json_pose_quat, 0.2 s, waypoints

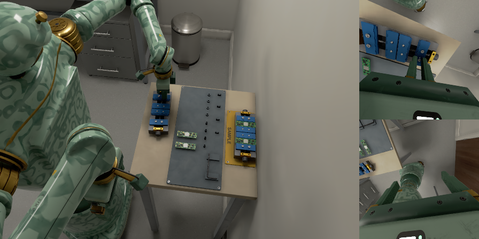R 348 -212 1155, 0 0 -100, 0 -100 0, 110. L 380 283 905, 1 0 -100, -14 99 0, 12. Base. Camera 525 -419 1804, -6 55 -83, 99 13 1
{"right": {"position": [0.348, -0.212, 1.155], "rotation": [0.000, -1.000, 0.000, 0.000], "gripper": 0.110}, "left": {"position": [0.380, 0.283, 0.905], "rotation": [0.006, -0.072, 0.997, 0.000], "gripper": 0.012}, "base": [0.000, 0.000, 0.000]}

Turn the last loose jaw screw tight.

{"right": {"position": [0.348, -0.212, 1.154], "rotation": [0.000, -1.000, 0.000, 0.001]}, "left": {"position": [0.379, 0.283, 0.905], "rotation": [0.007, -0.506, 0.862, 0.000]}}
